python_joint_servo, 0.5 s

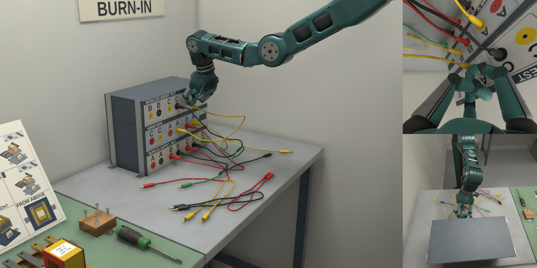R joints -2 51 48 -16 -105 0, 700 -41 1063, 56 -22 -80, 83 14 54, 12, tips 0 30 106, 6 4 148, -5 3 147. Torso joints 836. Base. Camera -130 1079 1441, 55 -77 -34, -82 -58 -1
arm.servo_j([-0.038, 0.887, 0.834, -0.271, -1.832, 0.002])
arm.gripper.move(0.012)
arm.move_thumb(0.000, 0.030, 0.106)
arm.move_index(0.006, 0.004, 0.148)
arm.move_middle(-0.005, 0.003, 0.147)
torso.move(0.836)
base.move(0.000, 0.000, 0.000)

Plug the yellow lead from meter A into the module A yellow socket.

arm.gripper.move(0.029)
arm.move_index(0.017, 0.009, 0.153)
arm.move_middle(-0.018, 0.011, 0.152)
